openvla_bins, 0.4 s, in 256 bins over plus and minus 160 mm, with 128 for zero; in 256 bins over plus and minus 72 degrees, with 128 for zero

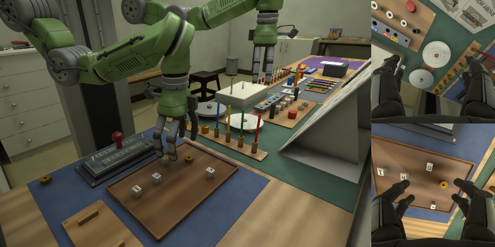R -19 51 541, 3 89 45, 48 -41 78, 87, tips 18 -54 147, 18 49 147, -18 49 147, -18 -50 147. L 247 -166 699, 3 89 46, -25 45 -86, 126, tips 18 74 147, 18 -74 147, -18 -74 147, -18 74 147. Base. Camera 1172, -3 -89 -45

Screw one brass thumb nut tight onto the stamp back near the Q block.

139 121 141 126 53 90 116 128 137 128 128 117 128 128 117 128 128 139 128 128 128 128 128 128 128 255 128 128 128 128 128 128 128 128 128 128 128 128 128 128 128
